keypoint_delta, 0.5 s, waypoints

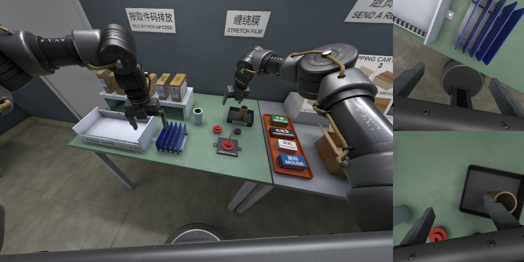R 205 453 637, -5 94 34, 99 0 13, 84. L -189 385 375, 0 100 0, 100 0 5, 110. Base. Camera 597, 0 74 67, 100 0 0

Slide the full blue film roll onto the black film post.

R309508486486502465471501520 L500500500 B500500500
